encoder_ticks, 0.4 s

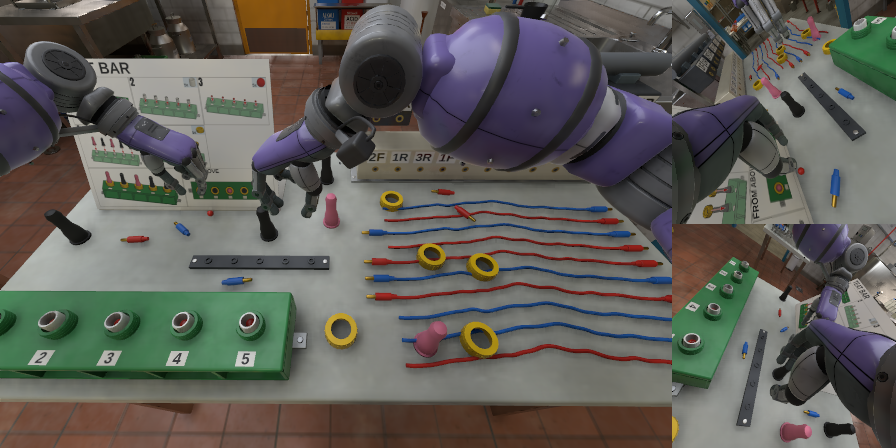R joints 112 28 -75 111 82 -66 7, 449 66 966, 0 1 -100, 27 96 1, 32, tips 15 24 124, 24 71 125, 7 71 125, -10 40 66. L joints 110 53 -78 66 119 -82 -81, 560 282 899, 2 0 -100, 1 100 0, 12, tips 15 -28 124, 15 -66 125, 6 -44 74, -10 -40 66. Torso joints 370. Base. Head 0 50. Camera 182 0 1244, 64 0 -77, 0 -100 0
3326,2365,1196,3305,2984,1299,2133,32,15,24,124,24,71,125,7,71,125,-10,40,66,3295,2648,1161,2804,3400,1115,1130,12,15,-28,124,15,-66,125,6,-44,74,-10,-40,66,370,0,0,2048,2048,2616

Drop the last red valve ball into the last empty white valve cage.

3326,2365,1196,3306,2984,1299,2133,32,15,24,124,24,71,125,7,71,125,-10,40,66,3197,2732,1188,2954,3360,1310,1073,13,15,-28,124,15,-66,125,6,-44,74,-10,-40,66,370,0,0,2048,2048,2616
